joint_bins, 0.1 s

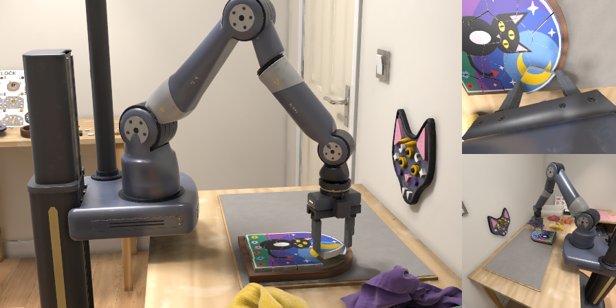R joints 29 50 89 0 41 -131, 463 -220 72, 0 0 -100, 98 20 0, 68. Torso joints 537. Base. Camera 89 -1400 611, 12 96 -26, 99 -13 -1

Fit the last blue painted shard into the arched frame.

129 128 127 128 129 128 147 128 128 128 128
